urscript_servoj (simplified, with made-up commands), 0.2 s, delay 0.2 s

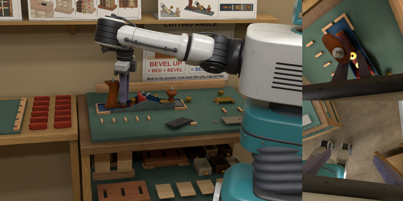R joints 122 55 -80 130 -51 104 -98, 269 -200 302, 0 0 -100, 0 -100 0, 128. L joints 53 105 -70 97 97 -73 87, 289 600 65, 0 0 -100, 100 6 0, 23. Torso joints 361. Base. Camera -977 162 682, 88 23 -42, 27 -96 4
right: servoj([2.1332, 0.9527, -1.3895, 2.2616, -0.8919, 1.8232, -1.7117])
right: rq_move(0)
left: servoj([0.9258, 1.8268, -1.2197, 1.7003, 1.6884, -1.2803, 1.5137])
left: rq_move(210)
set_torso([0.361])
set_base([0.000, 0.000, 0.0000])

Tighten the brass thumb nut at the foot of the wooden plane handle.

left: servoj([0.9395, 1.8104, -1.2227, 1.6779, 1.6870, -1.2955, 2.3887])
left: rq_move(180)
